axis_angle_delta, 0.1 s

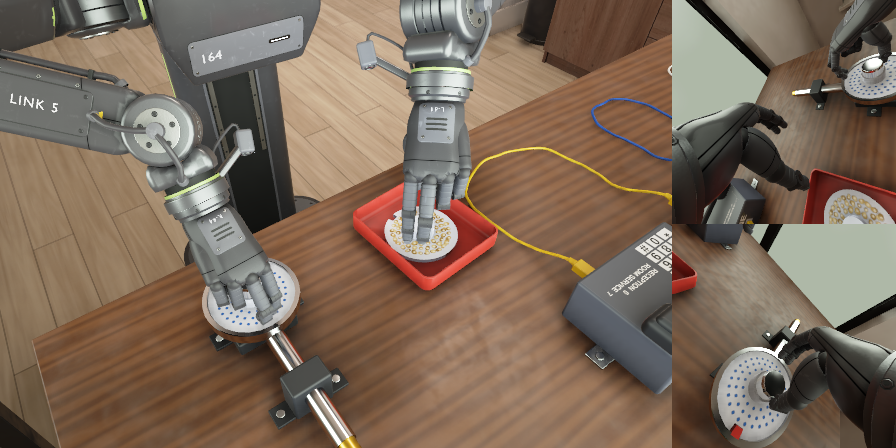R 536 -161 81, 0 0 -100, 99 17 0, 48, tips 3 6 103, 20 67 106, 5 67 105, -8 34 55, -18 33 50. L 566 30 153, 0 1 -100, -82 57 0, 70, tips 12 3 105, 20 -80 106, 5 -80 106, -8 -34 56, -18 -33 50. Camera 883 -215 538, -63 29 -72, 46 89 -4

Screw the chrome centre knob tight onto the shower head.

right position: -0.8 0.2 0.0; rotation: 0.28 -0.33 -0.90 0.3; gripper: 4.0; thumb: 1.1 0.2 0.1; index: 0.0 -0.7 0.0; middle: 0.0 -0.7 0.0; ring: 0.0 0.0 0.0; little: 0.0 0.0 0.0
left position: 0.0 0.1 0.0; rotation: -0.91 0.34 0.24 0.1; thumb: 0.0 0.0 0.0; index: 0.0 0.0 0.0; middle: 0.0 0.0 -0.1; little: 0.0 0.0 0.0
